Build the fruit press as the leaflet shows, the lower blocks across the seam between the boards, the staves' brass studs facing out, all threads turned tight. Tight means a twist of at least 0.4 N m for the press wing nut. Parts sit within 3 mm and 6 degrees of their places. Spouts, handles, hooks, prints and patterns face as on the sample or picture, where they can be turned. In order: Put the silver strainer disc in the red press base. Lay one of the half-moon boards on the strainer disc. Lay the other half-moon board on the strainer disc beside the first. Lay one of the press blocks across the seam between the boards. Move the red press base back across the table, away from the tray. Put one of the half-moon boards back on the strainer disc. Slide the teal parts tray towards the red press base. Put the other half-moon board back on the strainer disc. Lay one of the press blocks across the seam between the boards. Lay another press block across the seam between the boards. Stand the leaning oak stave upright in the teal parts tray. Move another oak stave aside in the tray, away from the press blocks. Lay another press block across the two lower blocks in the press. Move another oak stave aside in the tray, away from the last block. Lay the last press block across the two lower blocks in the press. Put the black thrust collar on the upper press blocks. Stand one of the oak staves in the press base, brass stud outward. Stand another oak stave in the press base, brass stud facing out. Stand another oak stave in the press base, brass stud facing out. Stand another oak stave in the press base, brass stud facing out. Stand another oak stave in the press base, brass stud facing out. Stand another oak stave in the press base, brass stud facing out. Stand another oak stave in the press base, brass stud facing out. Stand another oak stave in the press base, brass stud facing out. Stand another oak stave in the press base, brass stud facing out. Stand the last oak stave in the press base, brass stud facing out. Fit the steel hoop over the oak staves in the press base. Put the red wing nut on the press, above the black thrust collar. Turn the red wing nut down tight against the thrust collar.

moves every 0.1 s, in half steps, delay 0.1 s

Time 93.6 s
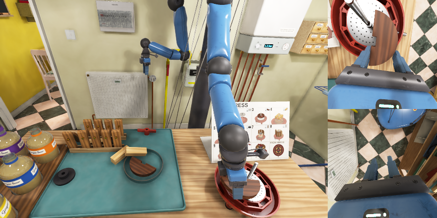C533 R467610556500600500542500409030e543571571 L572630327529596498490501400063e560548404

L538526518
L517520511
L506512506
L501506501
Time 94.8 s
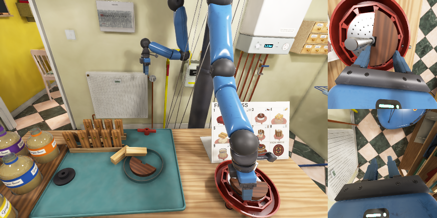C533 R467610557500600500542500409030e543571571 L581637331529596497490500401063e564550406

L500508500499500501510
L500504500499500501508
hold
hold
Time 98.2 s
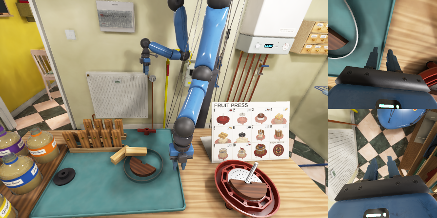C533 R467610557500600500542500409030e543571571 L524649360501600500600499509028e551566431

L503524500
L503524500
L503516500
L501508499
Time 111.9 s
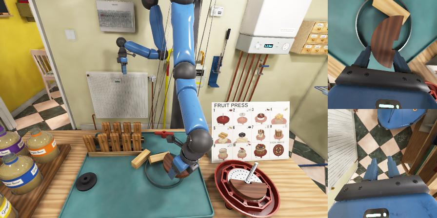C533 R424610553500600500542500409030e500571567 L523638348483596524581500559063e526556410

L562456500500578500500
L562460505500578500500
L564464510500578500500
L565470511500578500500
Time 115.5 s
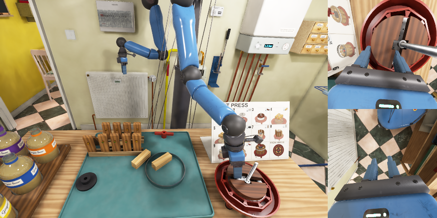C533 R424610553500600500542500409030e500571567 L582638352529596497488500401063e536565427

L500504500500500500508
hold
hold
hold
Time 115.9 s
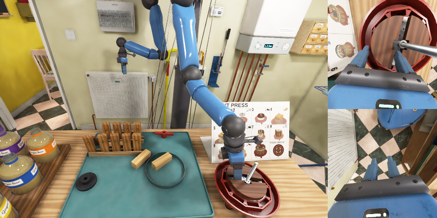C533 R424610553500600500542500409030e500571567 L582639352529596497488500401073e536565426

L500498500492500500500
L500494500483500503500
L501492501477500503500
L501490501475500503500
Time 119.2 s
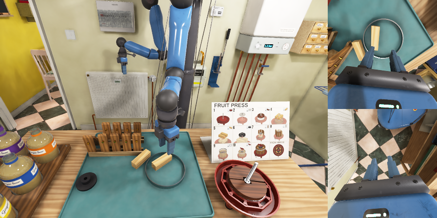C533 R424610553500600500542500409030e500571567 L507623364503600500561498421045e517572442

L472506503499494504500
L487504501500498503500
hold
hold
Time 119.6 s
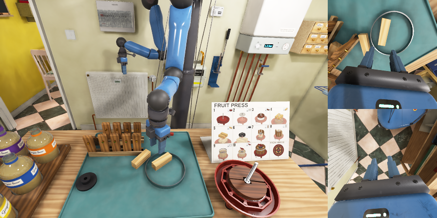C533 R424610553500600500542500409030e500571567 L500624365500600500566500424045e516572442

L500500500
hold
R500508500e500510500 L500508500e500510500
R500524500e500524500 L500524500e500526500
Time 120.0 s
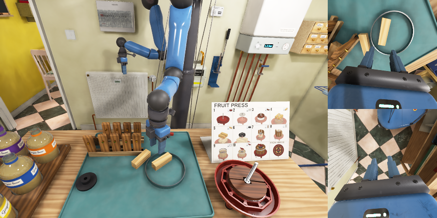C533 R424610553500600500542500409030e500571567 L500624364500600500565500424045e516572442

R500540500e500538500 L500540500e501538501
R500550500e503542500 L500550500e501542501
R500552500e503542500 L500552500e501542501
R500544500e501540501 L500544500e500542500
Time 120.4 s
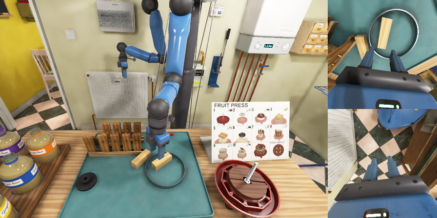C533 R424620553500600500542500409030e500578567 L500634364500600500565500424045e516579442

R500538500e500540500 L500538500e500540500
R500538500e500540500 L500538500e500540500
R500532500e499540499 L500532500e500540500
R500516500e497532500 L500516500e500532500
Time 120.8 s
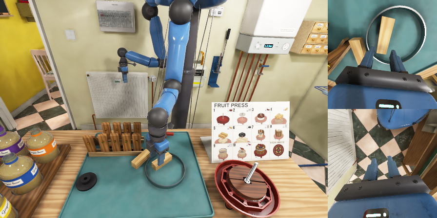C533 R424629553500600500542500409030e500587567 L500643364500600500565500424045e516588442

hold
hold
hold
hold
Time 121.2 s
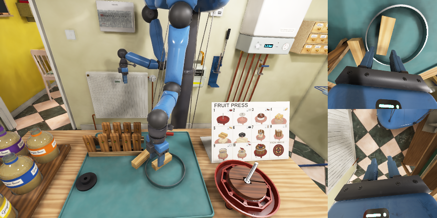C533 R423630553500600500542500409030e500591567 L500644364500600500565500424045e516592442

L501516501
L500528503
L499526501
L500518500
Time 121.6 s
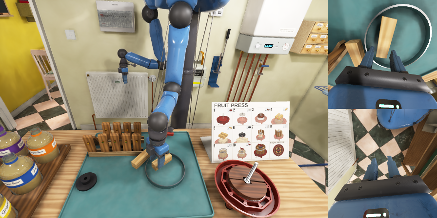C533 R424630553500600500542500409030e500591567 L500648365500600501565500424045e516592443

L500510500
hold
hold
L500500500500500500460
L500500500500500500460
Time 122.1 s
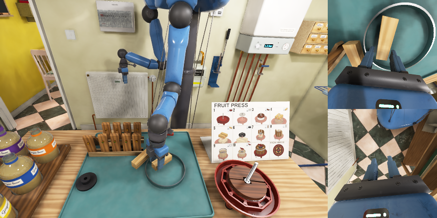C533 R424630553500600500542500409030e500591567 L500650365500600500565500424045e516592443

L500498500500500500460
L500498500500500500460
L500500500500500500468
hold
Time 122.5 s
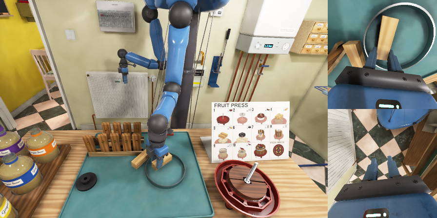C533 R424630553500600500542500409030e500591567 L500650365500600501565500424031e516592443

hold
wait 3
L501482499
L506464497500498500500
L521452487500494500500
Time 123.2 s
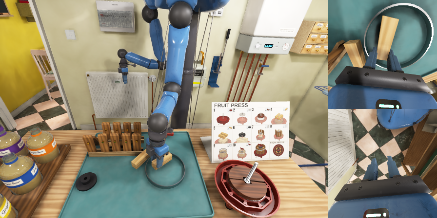C533 R424630553500600500542500409030e500591567 L500647364500600500565500424031e516592443

L541444473500490500500
L563440459500486500500
L580442450500484500500
L589448447500482500500
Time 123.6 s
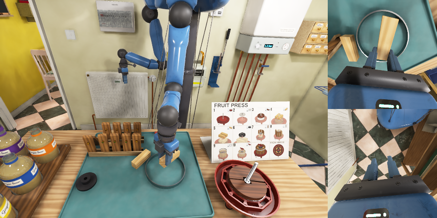C533 R423630553500600500542500409030e500591567 L511635358500600500572500430031e517591437

L592450447501478499500
L595450447501476499500
L596448449499476499500
L597448453499476499500
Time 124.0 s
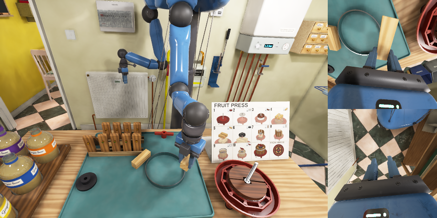C533 R424630553500600500542500409030e500591567 L531624346499600500582501443031e523585425

L597446456500474500500
L599446460500474500500
L602448466500476497500
L603450470500476497500
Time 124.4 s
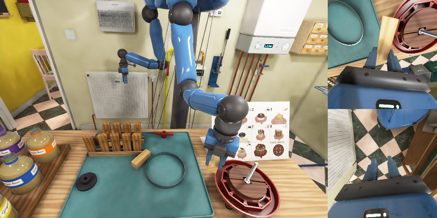C533 R424630553500600500542500409030e500591567 L553612337499600500592501460031e533577413

L606454473500476500500
L609462476500476500500
L612470478499478499500
L606484481499482499500
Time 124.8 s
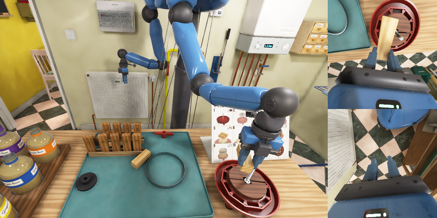C533 R424630553500600500542500409030e500591567 L577603331500600501597501478031e545566403

L595498484500486500500
L569520490500488500500
L544540496499492499500
L518566501499496499500
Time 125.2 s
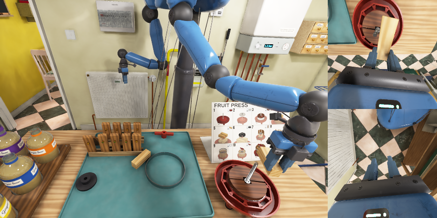C533 R424630553500600500542500409030e500591567 L596605329499600501599501488031e557554398

L501582504
L489582506
L486570506
L490550504
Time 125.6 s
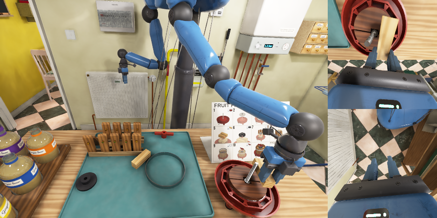C533 R424630553500600500542500409030e500591567 L596622330499600500599501489031e558555399

L496530501
L497514500
hold
hold
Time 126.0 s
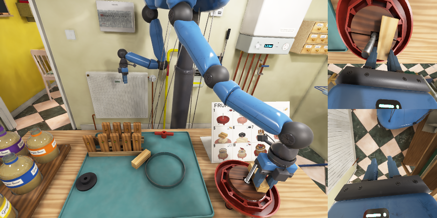C533 R424630553500600500542500409030e500591567 L595628330500600500599500489031e557555399

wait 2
L497506500
L496512501501498499500
L496512501
L497508500499500499510
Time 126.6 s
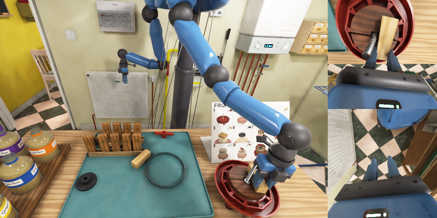C533 R424630553500600500542500409030e500591567 L594630330500600500599500490031e557555399

L500504500499500499507
L501502501500500500500
hold
hold
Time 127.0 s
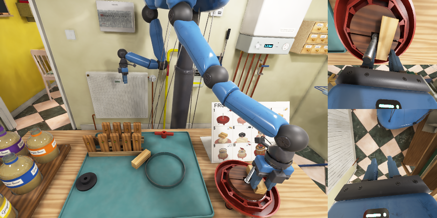C533 R424630553500600500542500409030e500591567 L594631330501600500599499490041e556555399

hold
hold
hold
L500484500
L497472500
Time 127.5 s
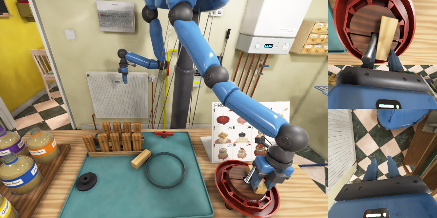C533 R424630553500600500542500409030e500591567 L594631330500600500599500490038e557555399

L489470500500502500500
L475476503500504500507
L455474506500504500500
L434474510500506500500
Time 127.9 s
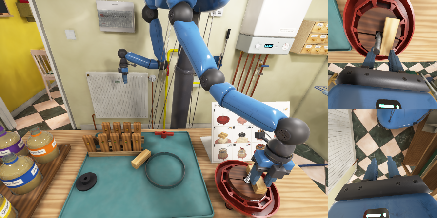C533 R424630553500600500542500409030e500591567 L590625330501600500599499488038e554559401

L410476514500512500500
L393482523501514501500
L387494532501516501500
L387510537501518501500
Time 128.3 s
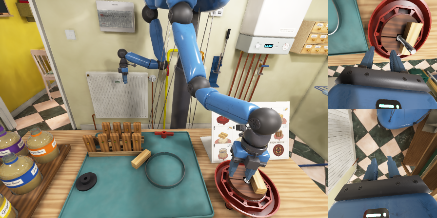C533 R424630553500600500542500409030e500591567 L570620334501600500598499479045e543571407

L388524541501518501500
L393532543500518500500
L394534541500520500500
L391534539501520501500
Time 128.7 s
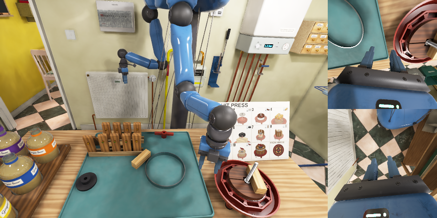C533 R424630553500600500542500409030e500591567 L546625343501600500594499466045e531581418

L388532536501520501500
L388528533501518501500
L388526533501518501500
L387524534499516501500
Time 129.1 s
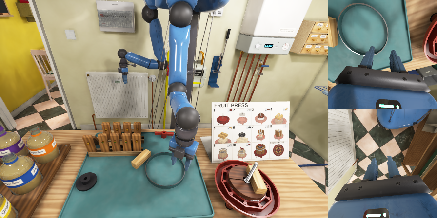C533 R424630553500600500542500409030e500591567 L521632350501600500588500453045e522587428

L387526537499516501500
L390526540501514501500
L394526539501510501500
L401526537
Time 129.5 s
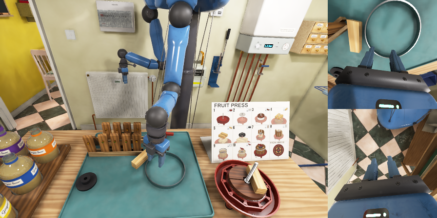C533 R424630553500600500542500409030e500591567 L496638358501600500582500443045e514589435

L415524531
L432522526
L455518517
L476512510
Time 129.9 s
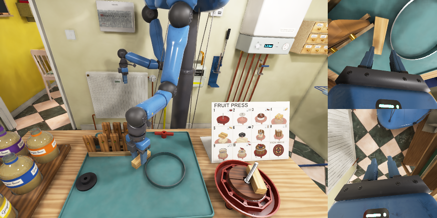C533 R423630553500600500542500409030e500591567 L479643365501600500581500442045e510590438

L490506504
L496504501
hold
hold
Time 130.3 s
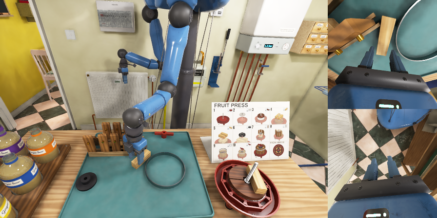C533 R424630553500600500542500409030e500591567 L476645365500600500582500442045e509590438

L500498500
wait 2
L501514501
L500526500
L500526500
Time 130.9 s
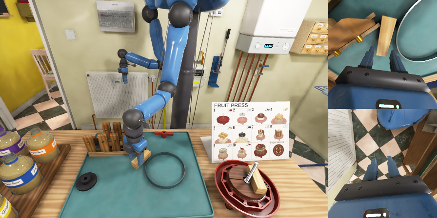C533 R424630553500600500542500409030e500591567 L476646366500600500582500442045e509590438

L500518500
L500510500
hold
hold
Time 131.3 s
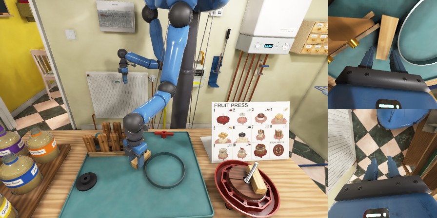C533 R424630553500600500542500409030e500591567 L476650365500600500582500442045e509590438

L500498500500500500460
L500500500500500500460
L500500500500500500460
L500500500500500500465
hold
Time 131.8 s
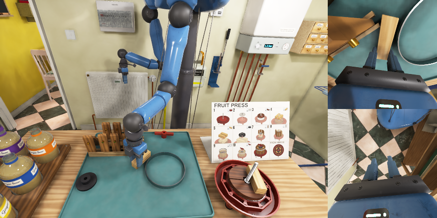C533 R424630553500600500542500409030e500591567 L476650365500600500582500442031e509590438

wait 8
L501484501
L507466499
L525458491500496500500
L548456483500494500500
